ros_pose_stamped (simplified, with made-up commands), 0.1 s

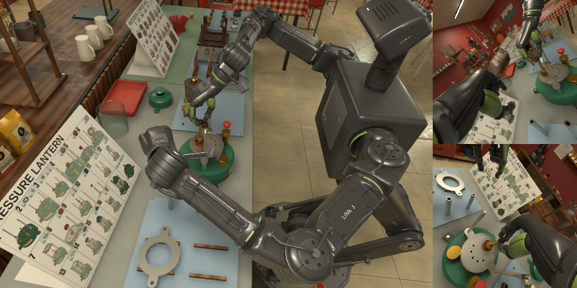R 493 2 205, 2 -2 -100, 90 43 1, 11, tips 15 32 124, 24 59 125, 6 57 125, -10 43 56, -22 41 51. L 563 191 244, 14 -36 -92, -36 85 -39, 24, tips 15 -20 124, 15 -74 125, 7 -44 74, -10 -40 66, -21 -39 60. Base. Camera 408 705 808, 3 -71 -71, -99 -9 5
right_pose: {position: {x: 0.4933, y: 0.0021, z: 0.2054}, orientation: {x: 0.533, y: 0.846, z: -0.001, w: 0.016}}
right_gripper: {position: 0.0106}
right_thumb: {thumb_x: 0.0153, thumb_y: 0.0321, thumb_z: 0.1243}
right_index: {index_x: 0.0243, index_y: 0.0586, index_z: 0.1254}
right_middle: {middle_x: 0.0058, middle_y: 0.0568, middle_z: 0.1253}
right_ring: {ring_x: -0.0103, ring_y: 0.0429, ring_z: 0.0564}
right_little: {little_x: -0.0218, little_y: 0.0414, little_z: 0.0509}
left_pose: {position: {x: 0.5633, y: 0.1914, z: 0.2441}, orientation: {x: -0.196, y: 0.961, z: -0.194, w: 0.035}}
left_gripper: {position: 0.0236}
left_thumb: {thumb_x: 0.0151, thumb_y: -0.0201, thumb_z: 0.1241}
left_index: {index_x: 0.0152, index_y: -0.0735, index_z: 0.1254}
left_middle: {middle_x: 0.0067, middle_y: -0.0438, middle_z: 0.0737}
left_ring: {ring_x: -0.0097, ring_y: -0.0400, ring_z: 0.0659}
left_little: {little_x: -0.0215, little_y: -0.0392, little_z: 0.0595}
base: {forward: 0.0000, left: 0.0000, turn_left: 0.000}

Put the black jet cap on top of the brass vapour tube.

right_pose: {position: {x: 0.4935, y: 0.0021, z: 0.2053}, orientation: {x: 0.533, y: 0.846, z: -0.001, w: 0.016}}
right_gripper: {position: 0.0264}
right_thumb: {thumb_x: 0.0153, thumb_y: 0.0231, thumb_z: 0.1243}
right_index: {index_x: 0.0243, index_y: 0.0686, index_z: 0.1254}
right_middle: {middle_x: 0.0058, middle_y: 0.0688, middle_z: 0.1253}
right_ring: {ring_x: -0.0103, ring_y: 0.0419, ring_z: 0.0584}
right_little: {little_x: -0.0218, little_y: 0.0414, little_z: 0.0539}
left_pose: {position: {x: 0.5633, y: 0.1916, z: 0.2440}, orientation: {x: -0.196, y: 0.961, z: -0.193, w: 0.035}}
left_gripper: {position: 0.0234}
left_thumb: {thumb_x: 0.0152, thumb_y: -0.0202, thumb_z: 0.1242}
left_index: {index_x: 0.0154, index_y: -0.0743, index_z: 0.1255}
left_middle: {middle_x: 0.0066, middle_y: -0.0438, middle_z: 0.0739}
left_ring: {ring_x: -0.0098, ring_y: -0.0400, ring_z: 0.0657}
left_little: {little_x: -0.0207, little_y: -0.0393, little_z: 0.0590}
base: {forward: 0.0000, left: -0.0001, turn_left: 0.000}
